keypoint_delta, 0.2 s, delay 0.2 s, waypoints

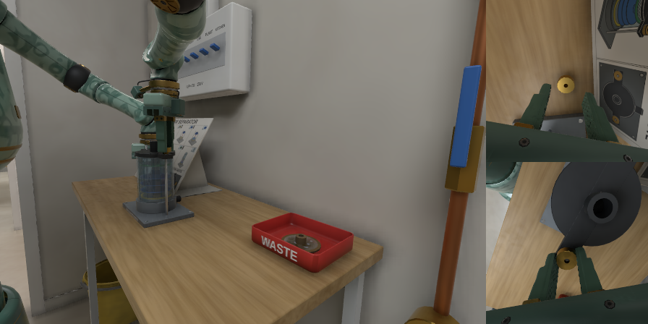R -187 55 605, 0 100 0, 17 0 99, 24. L -300 184 809, 1 100 -1, 94 0 33, 42. Base. Camera 240, 0 14 99, 100 -3 0

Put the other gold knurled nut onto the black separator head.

R500500500538501495464501506 L501500499498500501498499502 B500500500
